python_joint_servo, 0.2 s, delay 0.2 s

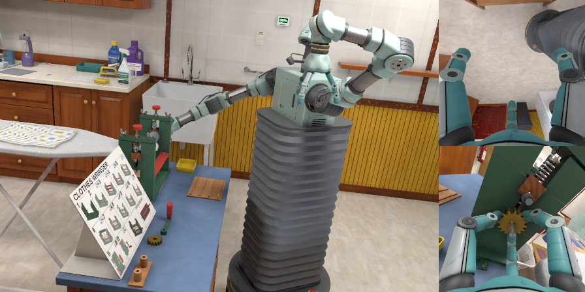R joints 51 40 -69 41 -25 79 128, 635 -253 140, 46 89 1, 89 -46 1, 37, tips 0 -26 146, 24 13 145, -23 13 145. L joints 14 130 13 108 -87 125 -112, 273 410 527, 0 0 -100, 0 -100 0, 142, tips 0 82 147, 71 -41 147, -71 -41 147. Torso joints 426. Base. Camera 1111 1576 840, -38 -86 -35, -92 37 9
right.servo_j([0.884, 0.697, -1.210, 0.711, -0.436, 1.383, 2.230])
right.gripper.move(0.037)
right.move_thumb(0.000, -0.026, 0.146)
right.move_index(0.024, 0.013, 0.145)
right.move_middle(-0.023, 0.013, 0.145)
left.servo_j([0.244, 2.276, 0.221, 1.883, -1.516, 2.188, -1.955])
left.gripper.move(0.142)
left.move_thumb(0.000, 0.082, 0.147)
left.move_index(0.071, -0.041, 0.147)
left.move_middle(-0.071, -0.041, 0.147)
torso.move(0.426)
base.move(0.000, 0.000, 0.000)

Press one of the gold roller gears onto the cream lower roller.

right.servo_j([0.882, 0.704, -1.211, 0.716, -0.437, 1.387, 2.230])
right.gripper.move(0.022)
right.move_thumb(0.000, 0.007, 0.128)
right.move_index(-0.014, -0.009, 0.118)
right.move_middle(0.014, -0.009, 0.118)
left.servo_j([0.250, 2.276, 0.219, 1.886, -1.516, 2.190, -1.955])
base.move(0.000, 0.000, -0.002)
